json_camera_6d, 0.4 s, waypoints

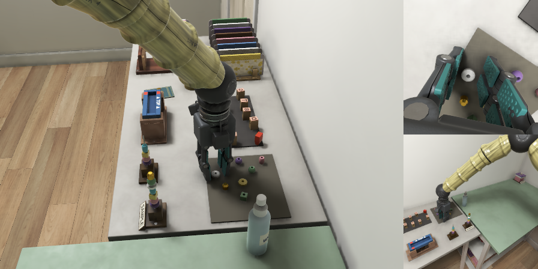R 29 74 965, 2 77 63, 95 -21 23, 33. Base. Camera 691, -2 -78 -63
{"arm": {"position": [0.029, 0.074, 0.965], "rotation": [-0.316, -0.597, 0.737, 0.949, -0.212, 0.235], "gripper": 0.033}, "base": [0.000, 0.000, 0.000]}

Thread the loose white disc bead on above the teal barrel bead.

{"arm": {"position": [0.029, 0.074, 0.964], "rotation": [-0.316, -0.597, 0.737, 0.949, -0.211, 0.235], "gripper": 0.015}, "base": [0.000, 0.000, 0.000]}
